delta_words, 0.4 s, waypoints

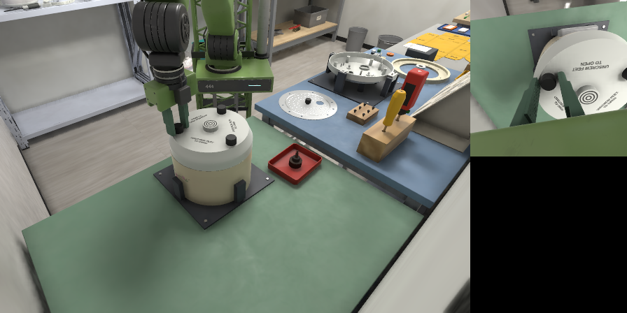R -139 407 566, 0 100 0, 64 0 77, 33. Base. Camera 585, 0 66 75, 100 0 0

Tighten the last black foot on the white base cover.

R right 0 ccw 38 B500500500
